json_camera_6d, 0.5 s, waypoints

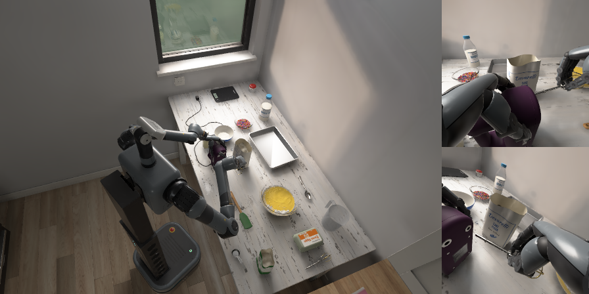R 93 119 1698, -18 46 87, 80 -44 40, 0, tips 17 35 122, 24 56 125, 6 47 122, -13 48 120. L -17 26 1775, 29 89 34, -83 41 -36, 81, tips 17 2 124, 28 -96 125, 6 -96 125, -17 -91 121. Base. Camera 1552, 6 -62 -78
{"right": {"position": [0.093, 0.119, 1.698], "rotation": [-0.567, -0.772, 0.288, 0.803, -0.441, 0.400], "gripper": 0.000, "thumb": [0.017, 0.035, 0.122], "index": [0.024, 0.056, 0.125], "middle": [0.006, 0.047, 0.122], "ring": [-0.013, 0.048, 0.120]}, "left": {"position": [-0.017, 0.026, 1.775], "rotation": [0.467, 0.176, -0.867, -0.834, 0.414, -0.365], "gripper": 0.081, "thumb": [0.017, 0.002, 0.124], "index": [0.028, -0.096, 0.125], "middle": [0.006, -0.096, 0.125], "ring": [-0.017, -0.091, 0.121]}, "base": [0.000, 0.000, 0.000]}

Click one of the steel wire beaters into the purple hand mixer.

{"right": {"position": [0.086, 0.109, 1.707], "rotation": [-0.541, -0.812, 0.218, 0.808, -0.431, 0.402], "gripper": 0.000, "thumb": [0.024, 0.074, 0.102], "index": [0.021, 0.021, 0.104], "middle": [0.006, 0.039, 0.117], "ring": [-0.013, 0.043, 0.117]}, "left": {"position": [-0.016, 0.027, 1.776], "rotation": [0.473, 0.174, -0.864, -0.834, 0.405, -0.375], "gripper": 0.067, "thumb": [0.021, -0.051, 0.116], "index": [0.025, -0.063, 0.124], "middle": [0.006, -0.079, 0.124], "ring": [-0.016, -0.084, 0.121]}, "base": [0.000, 0.000, 0.000]}
